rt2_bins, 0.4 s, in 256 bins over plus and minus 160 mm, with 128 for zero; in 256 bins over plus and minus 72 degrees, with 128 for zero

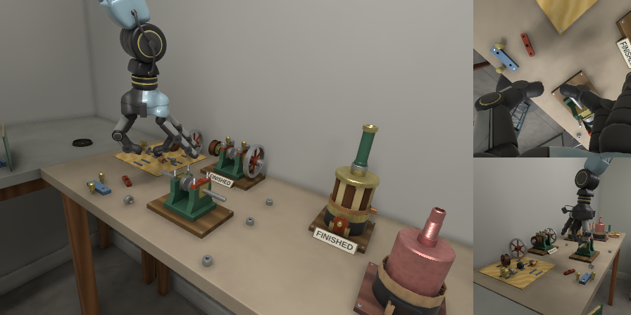R 603 9 983, 7 6 -100, 59 -81 0, 26, tips 0 -26 158, 30 125 157, 0 23 160, -30 123 158. Base. Camera 68 -464 1253, 87 35 -36, 40 -91 9

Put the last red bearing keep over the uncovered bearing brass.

0 137 184 86 127 121 162 212 128 128 128 128 128 128 128 128 128 128 128 128 128 128 128
